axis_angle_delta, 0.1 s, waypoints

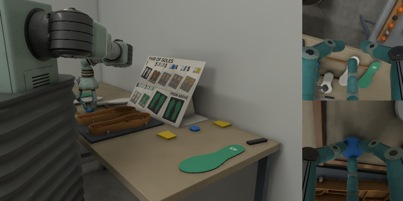R 573 2 835, 0 0 -100, 45 -89 0, 25, tips 0 -20 146, 18 10 147, -18 10 147. L 440 300 1045, 0 0 -100, -7 100 0, 29, tips 0 23 146, 20 -11 147, -19 -11 147. Base. Camera -524 -519 1176, 95 19 -26, 19 -98 -1

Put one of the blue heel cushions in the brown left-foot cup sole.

right position: -1.8 -0.6 2.9; rotation: 0.14 -0.32 -0.94 0.8; gripper: 1.0; thumb: 0.0 0.4 -0.2; index: -0.8 -0.4 -0.3; middle: 0.9 -0.4 -0.4
left position: -0.1 0.1 0.1; rotation: 0.78 -0.63 -0.01 0.1; gripper: 3.0; thumb: 0.0 0.0 0.1; index: 0.0 0.0 0.0; middle: 0.0 0.0 0.0
base: 0.0 0.0 0.0
